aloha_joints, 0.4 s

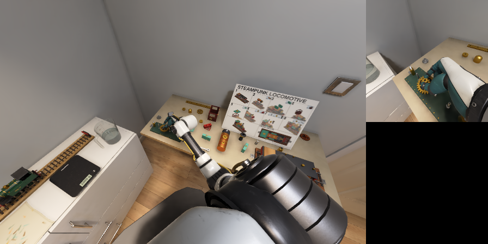R joints 8 13 97 23 -51 45, 556 -245 61, 35 58 -73, 86 -52 0, 3, tips 16 34 125, 16 59 126, 6 45 63, -10 43 56, -22 42 51. Torso joints 435. Base. Head -34 48. Camera 57 -49 677, 55 -38 -75, -57 -82 0
[0.146, 0.218, 1.696, 0.394, -0.899, 0.793, 0.03, 0.016, 0.034, 0.125, 0.016, 0.059, 0.126, 0.006, 0.045, 0.063, -0.010, 0.043, 0.056, -0.022, 0.042, 0.051, 0.435, 0.000, 0.000, 0.000, -0.601, 0.837]

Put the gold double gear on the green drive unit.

[0.140, 0.213, 1.672, 0.397, -0.871, 0.779, 0.00, 0.018, 0.046, 0.121, 0.017, 0.049, 0.123, 0.006, 0.046, 0.063, -0.010, 0.044, 0.055, -0.022, 0.042, 0.051, 0.435, 0.000, 0.000, 0.000, -0.601, 0.837]
